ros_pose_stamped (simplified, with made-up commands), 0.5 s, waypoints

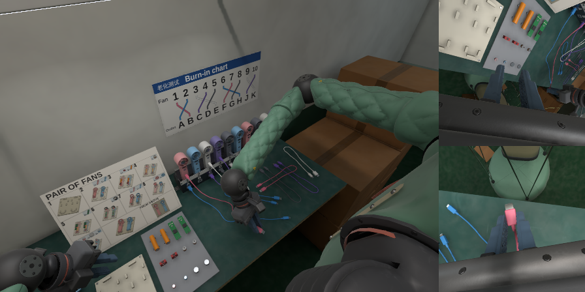R 383 73 112, -44 -15 -89, -33 94 0, 15. L 486 514 255, 14 -48 -87, 24 -83 50, 24. Base. Camera 122 372 842, 64 -40 -66, -57 -82 -5
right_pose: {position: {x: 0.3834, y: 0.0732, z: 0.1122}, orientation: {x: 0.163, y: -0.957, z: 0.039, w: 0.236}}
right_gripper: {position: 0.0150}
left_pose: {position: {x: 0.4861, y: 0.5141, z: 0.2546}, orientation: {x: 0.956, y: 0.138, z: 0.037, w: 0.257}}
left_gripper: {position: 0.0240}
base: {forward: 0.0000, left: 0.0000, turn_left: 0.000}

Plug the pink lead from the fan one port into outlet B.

right_pose: {position: {x: 0.3931, y: 0.1233, z: 0.1495}, orientation: {x: 0.485, y: -0.840, z: 0.120, w: 0.211}}
right_gripper: {position: 0.0000}
left_pose: {position: {x: 0.4859, y: 0.5142, z: 0.2546}, orientation: {x: 0.956, y: 0.137, z: 0.038, w: 0.257}}
